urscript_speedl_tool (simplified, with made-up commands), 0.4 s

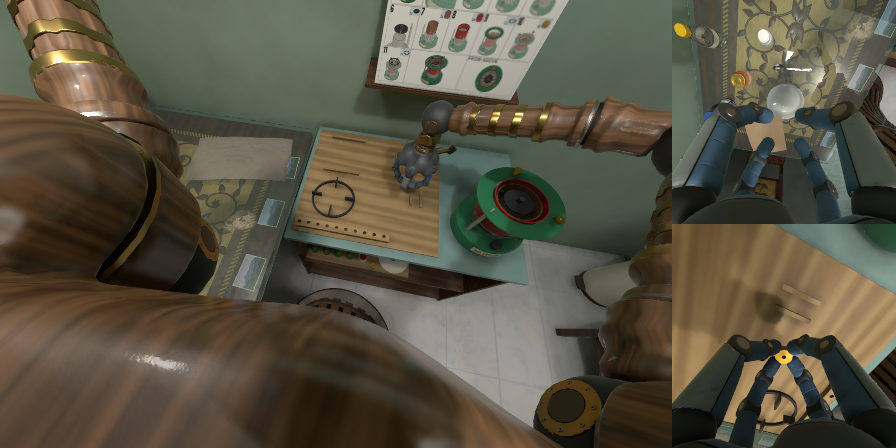R 265 693 494, 0 100 1, -54 1 -84, 19, tips 0 -19 179, 19 0 178, 0 20 179, -20 0 178. L -693 347 167, -1 100 0, 69 0 72, 50, tips 0 35 179, 35 0 178, 0 -34 179, -35 0 179. Base. Camera 1558, 0 91 42, 100 0 0

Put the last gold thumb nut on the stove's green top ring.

right: speedl(in_tool([0.168, 0.042, -0.124, 0.00, 0.00, -0.69]), a=5)
right: rq_move(250)
right: set_thumb([0.000, 0.000, 0.000])
right: set_index([0.000, 0.000, 0.000])
right: set_middle([0.000, 0.000, 0.000])
right: set_ring([0.000, 0.000, 0.000])
left: speedl(in_tool([0.000, 0.000, 0.000, 0.00, 0.00, 0.00]), a=5)
left: rq_move(190)
left: set_thumb([0.000, 0.000, 0.000])
left: set_index([0.000, 0.000, 0.000])
left: set_middle([0.000, 0.000, 0.000])
left: set_ring([0.000, 0.000, 0.000])
set_base([0.000, 0.000, 0.000])
